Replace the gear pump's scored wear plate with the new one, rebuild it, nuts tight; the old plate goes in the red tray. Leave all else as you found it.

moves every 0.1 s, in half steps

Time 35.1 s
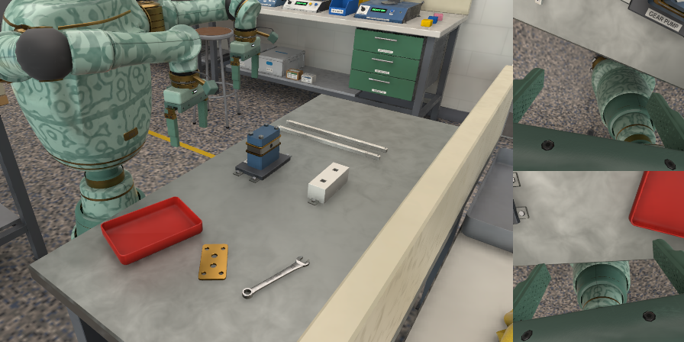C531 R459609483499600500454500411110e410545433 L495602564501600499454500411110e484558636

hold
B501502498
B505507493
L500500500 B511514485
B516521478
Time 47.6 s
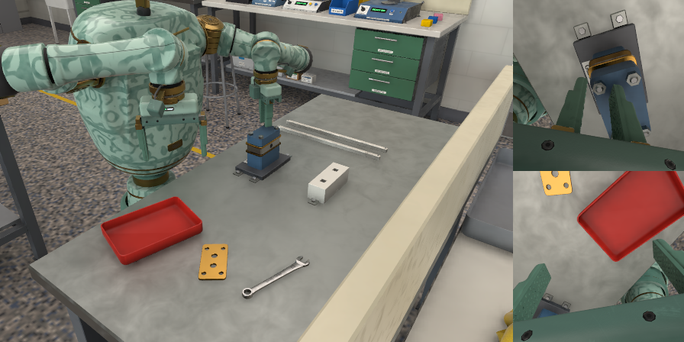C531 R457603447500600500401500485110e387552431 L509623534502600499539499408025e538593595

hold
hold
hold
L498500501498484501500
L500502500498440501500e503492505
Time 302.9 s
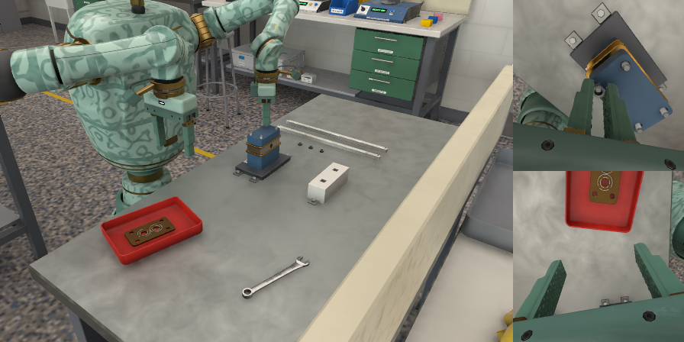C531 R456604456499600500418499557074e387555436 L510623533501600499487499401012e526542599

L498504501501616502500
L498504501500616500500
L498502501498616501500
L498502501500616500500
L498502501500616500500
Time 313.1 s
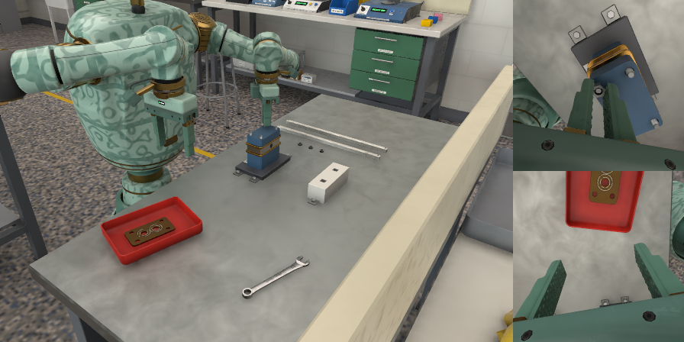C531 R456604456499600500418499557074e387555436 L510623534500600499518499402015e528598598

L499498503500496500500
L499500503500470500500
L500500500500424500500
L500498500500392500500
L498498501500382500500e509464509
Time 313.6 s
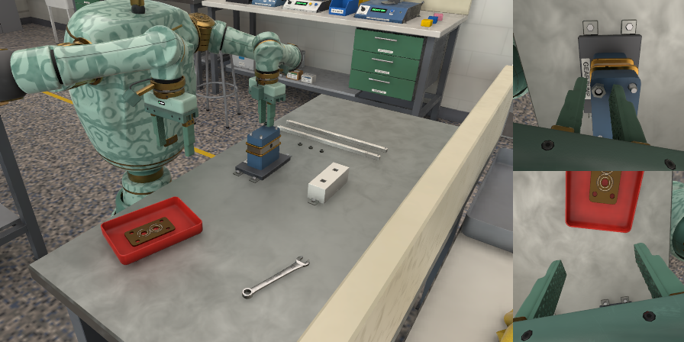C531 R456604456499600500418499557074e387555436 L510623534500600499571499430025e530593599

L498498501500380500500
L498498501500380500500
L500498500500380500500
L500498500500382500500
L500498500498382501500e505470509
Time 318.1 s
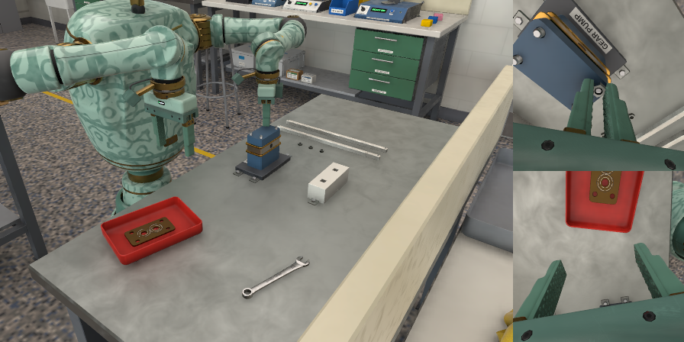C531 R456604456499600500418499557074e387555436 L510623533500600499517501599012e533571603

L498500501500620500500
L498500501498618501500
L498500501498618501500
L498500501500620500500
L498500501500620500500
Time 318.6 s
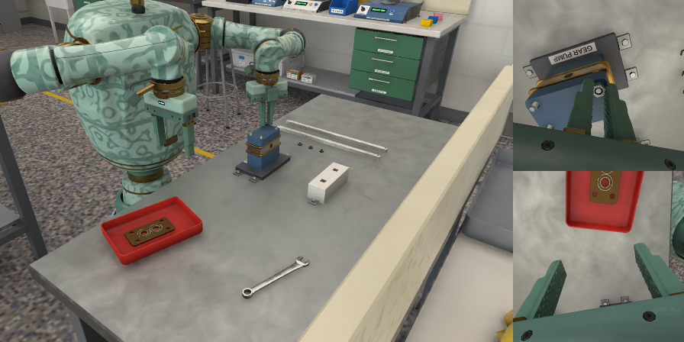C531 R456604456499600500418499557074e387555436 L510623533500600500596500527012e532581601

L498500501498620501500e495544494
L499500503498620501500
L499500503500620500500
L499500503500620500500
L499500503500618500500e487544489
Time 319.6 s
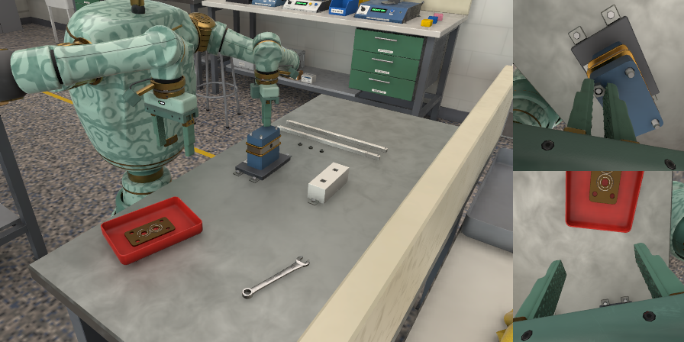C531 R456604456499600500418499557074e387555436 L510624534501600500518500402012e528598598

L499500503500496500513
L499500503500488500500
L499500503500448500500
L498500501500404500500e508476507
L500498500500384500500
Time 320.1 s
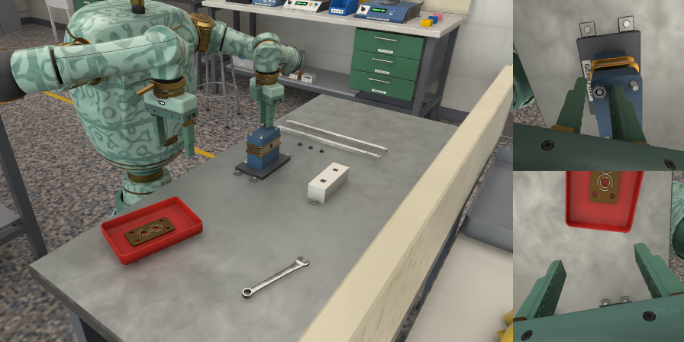C531 R456604456499600500418499557074e387555436 L510624534500600500563500422025e529595599

L500498500500380500500
L500498500498380501500
L498498501498382501500e506466508
L498498501500382500500
L500498500500380500500
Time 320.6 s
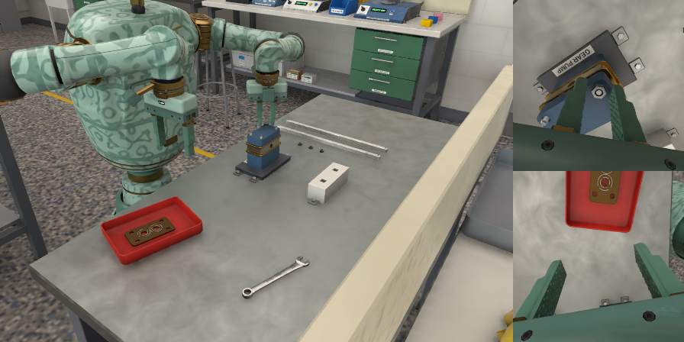C531 R456604456499600500418499557074e387555436 L510624534500600499598500522025e532584601

L500498500500380500500
L498498501500380500500
L498498501500382500500e502470504
L498500501500382500500
L500500500501382502500
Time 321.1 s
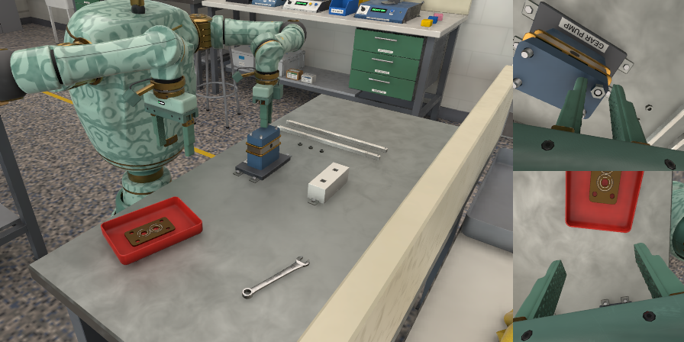C531 R456604456499600500418499557074e387555436 L510624534500600499523501597025e533575603

L500498500501380502500
L498498501500380500500
L498498501500380500500
L498498501501382502500
L500498500501382502500
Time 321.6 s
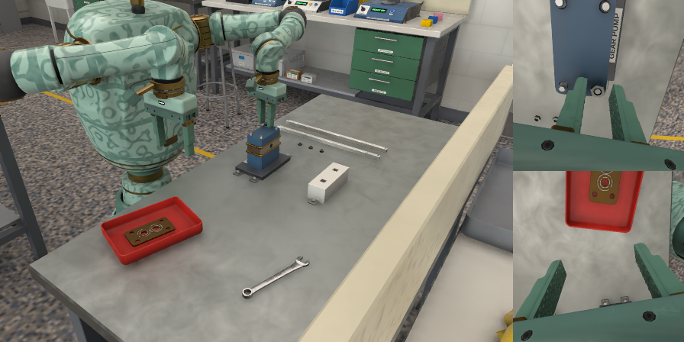C531 R456604456499600500418499557074e387555436 L510624533500600499422501563025e532565603

L500500500502380499500
L498500501502380499500
L498498501500380500500
L500498500500380500500
L500498500501382502500
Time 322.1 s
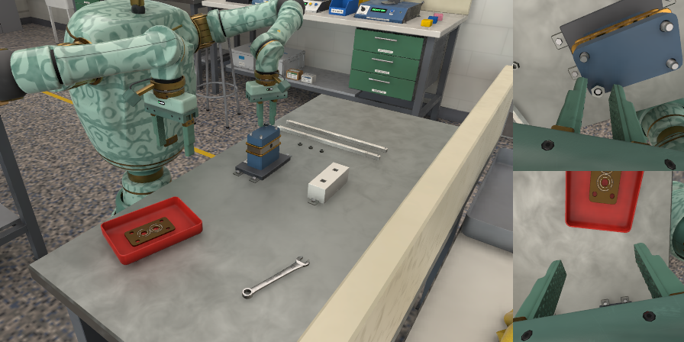C531 R456604456499600500418499557074e387555436 L510624533500600499410500457025e530554602

L498498501501382502500
L499498503500380500500
L499498503500380500500
L498498501500382500500
L500500500502390499475
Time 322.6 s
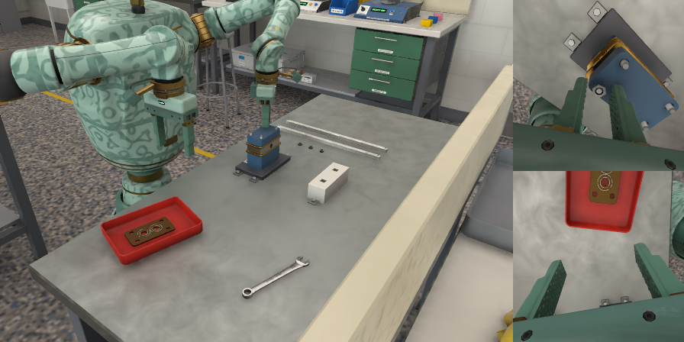C531 R456604456499600500418499557074e387555436 L510624533500600499498499400025e526544600

L500500500502430499500
L500498500500474500500
hold
L498498501500510500500
L498498501500552500500
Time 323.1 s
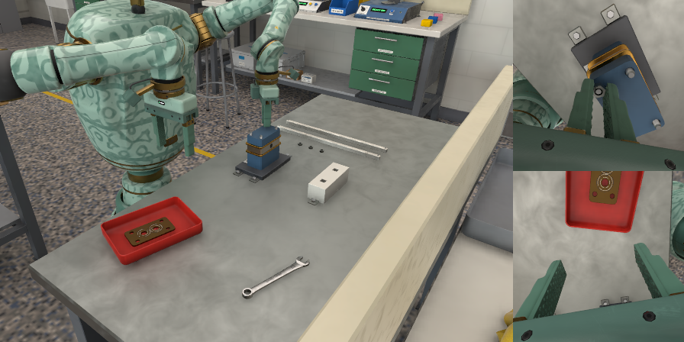C531 R456604456499600500418499557074e387555436 L510624533500600500512500401012e525541598

L498498501498596501500
L498498501498616501500
L498498501498618501500
L498498501498618501500
L498498501500620500500
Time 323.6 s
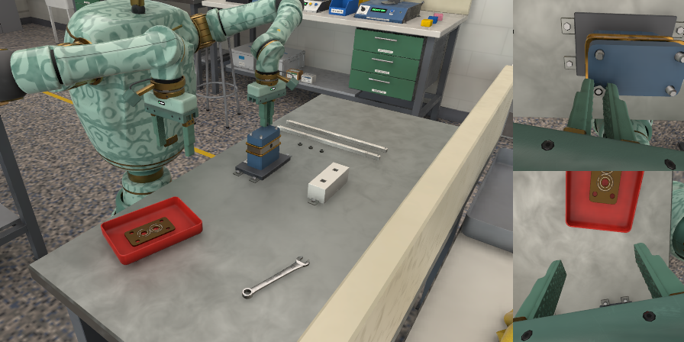C531 R456604456499600500418499557074e387555436 L510624533500600499418500442012e529551601

L498498501500620500500
L498498501498620501500
L498498501498620501500
L498498501498620501500
L498498501497620499500
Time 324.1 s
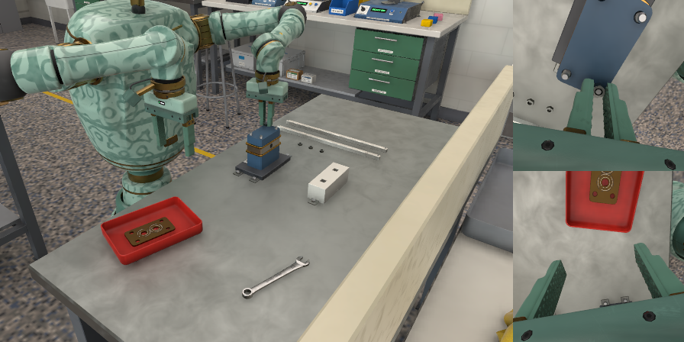C531 R456604456499600500418499557074e387555436 L510624533500600499413500549012e532561602

L498498501497620499500
L498498501499620498500
L498498501500618500500
L498498501500620500500
L498498501499620498500
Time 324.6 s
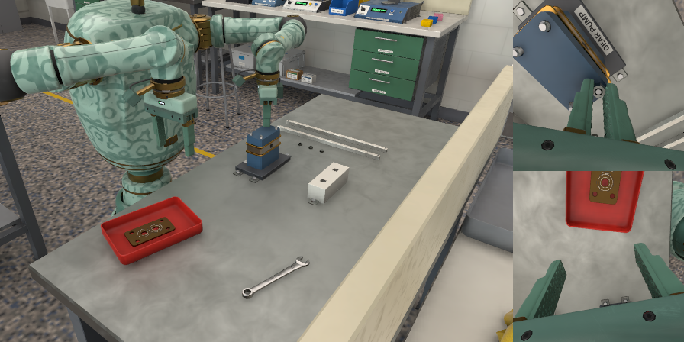C531 R456604456499600500418499557074e387555436 L510624533500600499506501600012e533571603

L498498501497620499500
L498498501498620501500e499542498
L498498501500620500500
L498498501499618498500
L498498501499618498500
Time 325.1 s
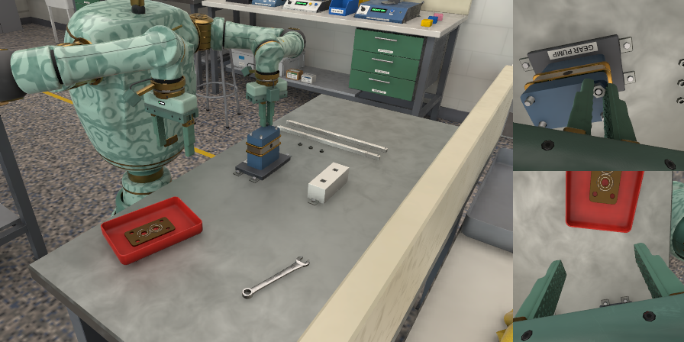C531 R456604456499600500418499557074e387555436 L510624533501600499592500538012e532581602

L498498501500620500500
L499498503500620500500e493544495
L499498503500620500500
L499500503500620500500
L498500501500620500500
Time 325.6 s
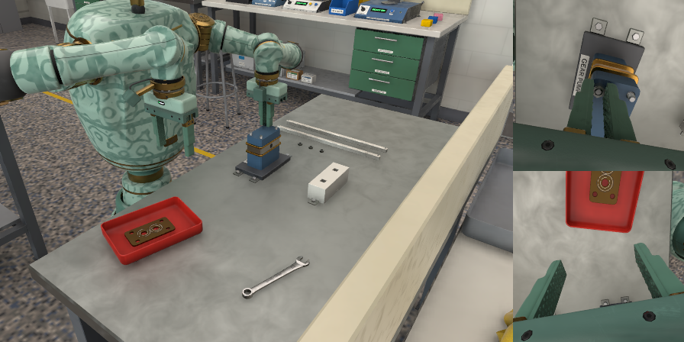C531 R455604455499600500418499557074e387555436 L510624533501600499574499433012e530591600

L498500501500620500500
L499500503501610502500e487540489
L499500503501570502500
hold
hold
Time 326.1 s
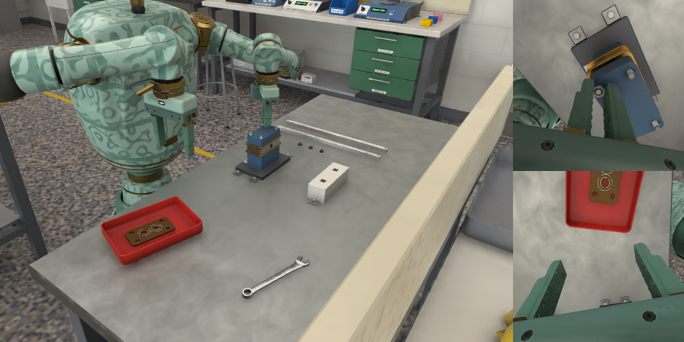C531 R456604456499600500418499557074e387555436 L510624534500600500518500402012e528599598

L498500501500500500500
hold
L499500503500498500513
L499500503500496500500
L499500503500488500500
L498498501500448500500
L500498500500404500500
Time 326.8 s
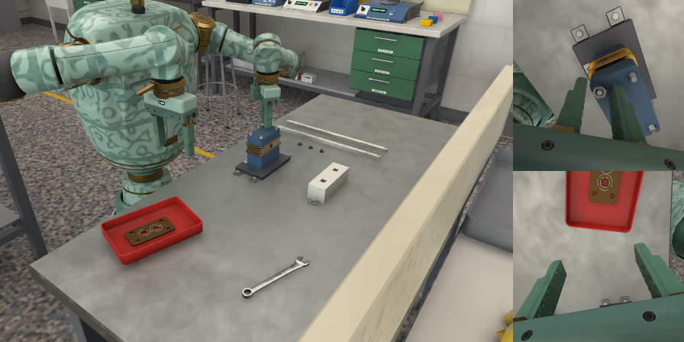C531 R456604456499600500418499557074e387555436 L510624534500600500535500406025e529597598

L500498500500384500500
L498498501500380500500e509466509
L498498501500380500500
L498500501500382500500
L500500500500382500500
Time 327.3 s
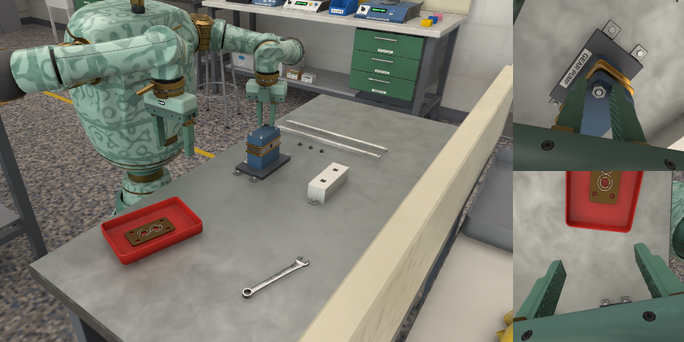C531 R456604456499600500418499557074e387555436 L510624534500600500599500489025e531587601

L500498500500380500500
L498498501500380500500
L498498501500382500500e503470505
L498498501500382500500
L500498500500380500500
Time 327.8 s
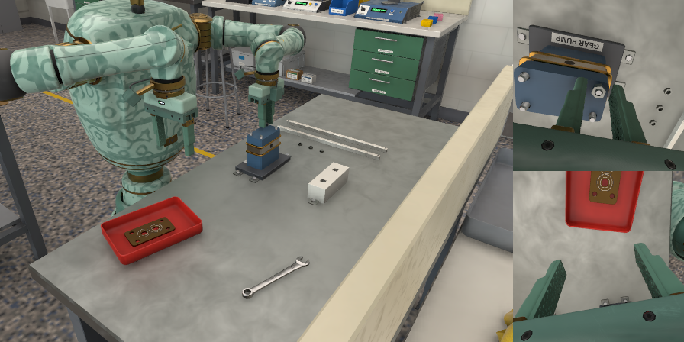C531 R456604456499600500418499557074e387555436 L510624534500600499554501584025e533577602

L500498500500380500500
L498498501500382500500
L498498501500382500500
L498498501501380502500
L500500500501380502500
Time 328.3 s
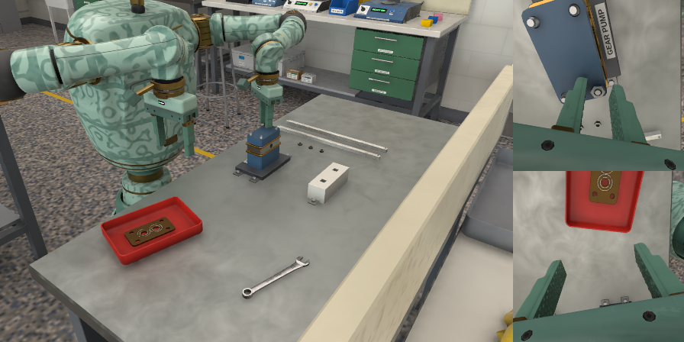C531 R456604456499600500418499557074e387555436 L510624533500600499447501585025e532567603

L500500500500380500500
L498498501500382500500
L498498501501382502500
L501498502503382501500
L501498502502380499500
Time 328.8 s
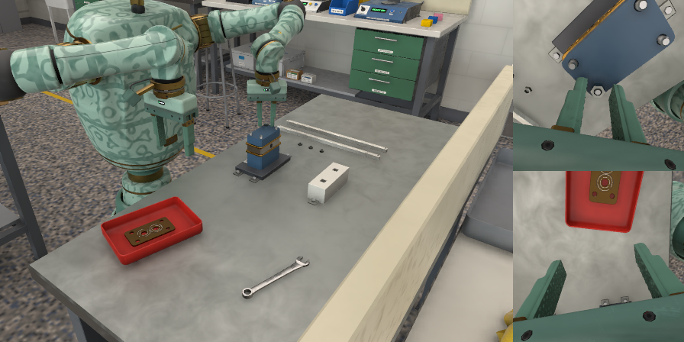C531 R456604456499600500418499557074e387555436 L510624533500600499401500490025e531557602

L498498501500380500500
L498498501500380500500
L498498501500380500500
L500498500500382500500
L498500501500382500500
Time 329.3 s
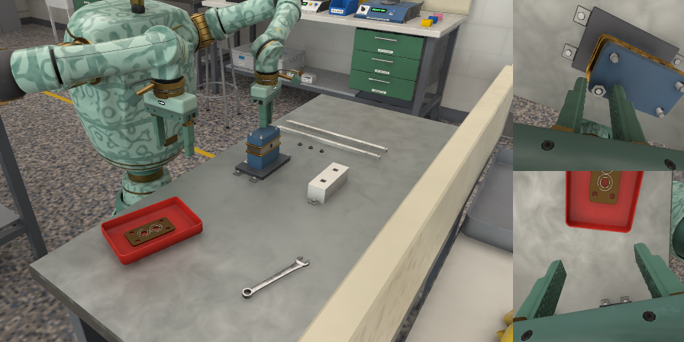C531 R456604456499600500418499557074e387555436 L510624533500600499466499406025e528546600

L498500501500388500475
L498498501500430500500
L501498502500474500500
hold
L501498502500510500500
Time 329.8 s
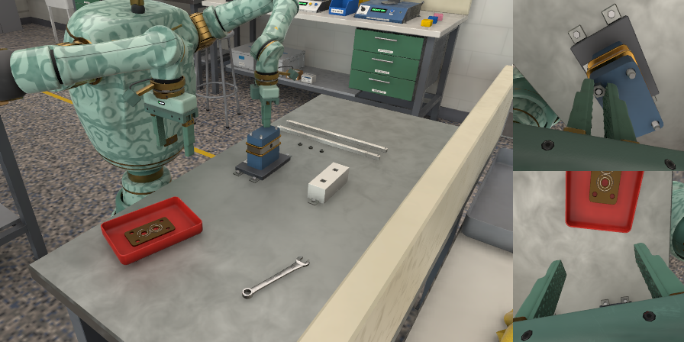C531 R455604456499600500418499557074e387555436 L510624533500600499520499402012e525541599

L501498502500552500500
L501498502500596500500
L501498502500616500500
L500498500500620500500
L500498500500620500500
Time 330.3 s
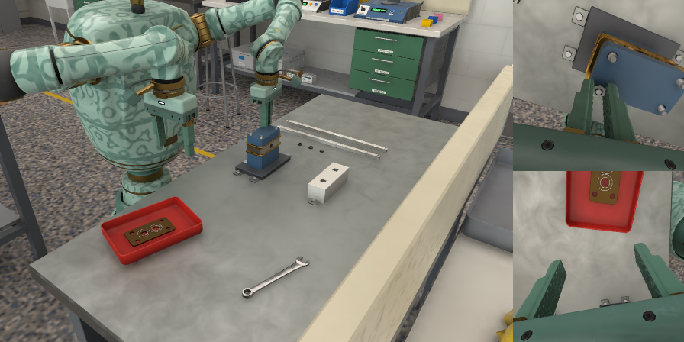C531 R456604456499600500418499557074e387555436 L510624533500600500442500419012e529549601

L500498500498620501500
L500498500498620501500
L500498500498618501500
L498498501497620499500
L497498499497620499500
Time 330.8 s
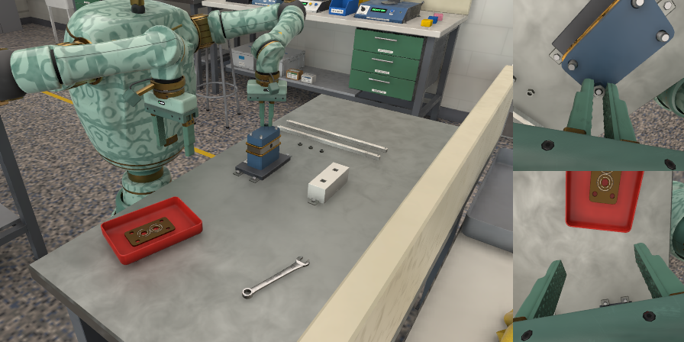C531 R456604456499600500418499557074e387555436 L510624534500600499401500517012e531560602

L497498499500620500500
L497498499500618500500
L497498499498620501500
L497498499498620501500
L497498499498620501500e503544501
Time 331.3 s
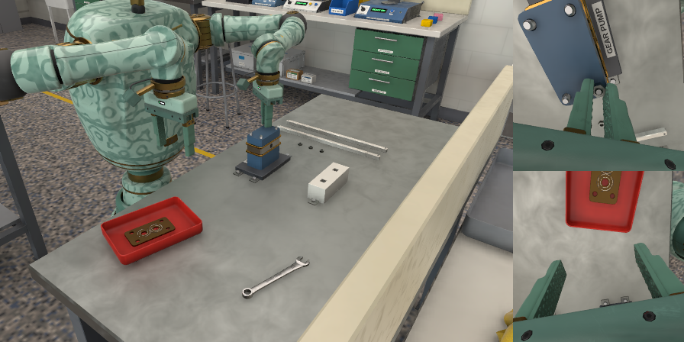C531 R456604456499600500418499557074e387555436 L510624533500600500473500596012e533569603

L496498502497620499500
L496498502497620499500
L496498502500620500500
L496498502500620500500
L496498502500620500500
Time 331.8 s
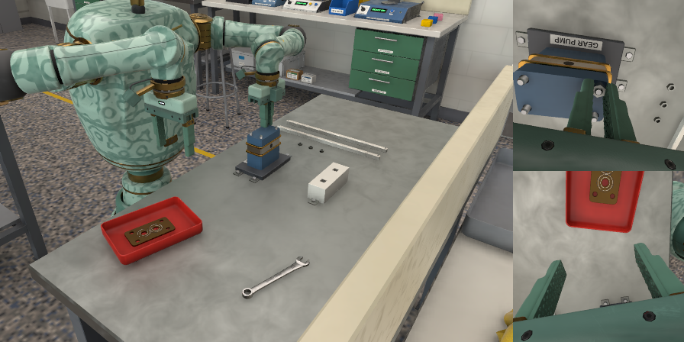C531 R456604455499600500418499557074e387555436 L510624533500600499575500566012e532579602

L496498502500620500500
L497498504500620500500e495542494
L497498504500620500500
L499498503500620500500
L499498503500620500500
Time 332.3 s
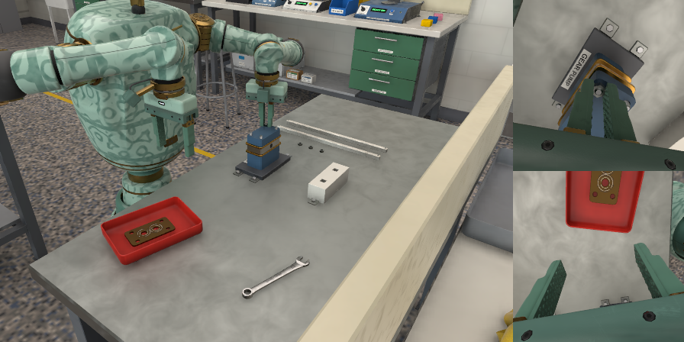C531 R456604455499600500418499557074e387555436 L510624533500600499592499461012e531590600

L499500503500618500500
L499500503500620500500e487540489
L499500503500612500500
L499500503500570500500
L498500501500526500500
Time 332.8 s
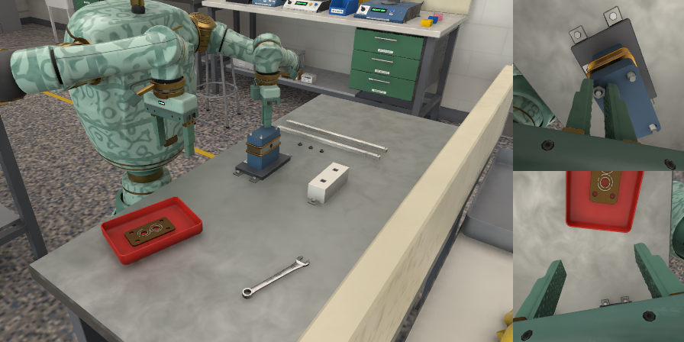C531 R456604456499600500418499557074e387555436 L510624534501600499521499402014e528598598

hold
hold
L496500502501500502512
hold
L498500501500500500500
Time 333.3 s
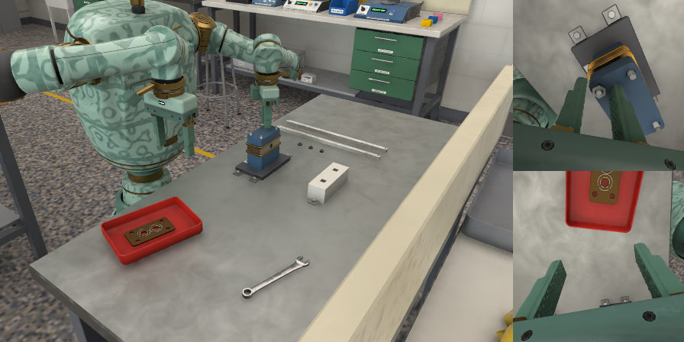C531 R456604456499600500418499557074e387555436 L510625534500600500519500402026e528598598

hold
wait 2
L501486502
L502474504500494500500
L513470507500458500500e511466508
L524472512500418500500e513458520
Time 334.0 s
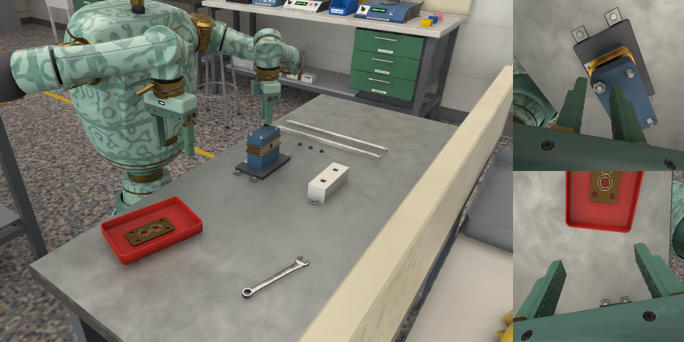C531 R455604456499600500418499557074e387555436 L511621534500600499531499405026e530594599

L538482516500400500500e512460532
L545494521500398500500e509470538
L548500522500398500500
L548502522500398500500
L550502521500398500500
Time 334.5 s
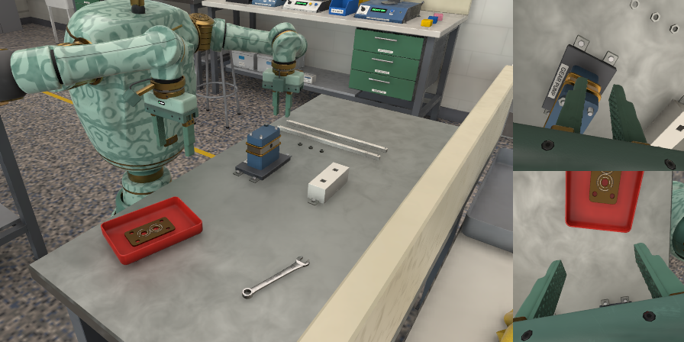C531 R456604456499600500418499557074e387555436 L523619539500600499596500471026e532585609

L550502521500398500500
L548504522500398500500
L546508523500398500500
L545514521499398498500
L544520520502398499500
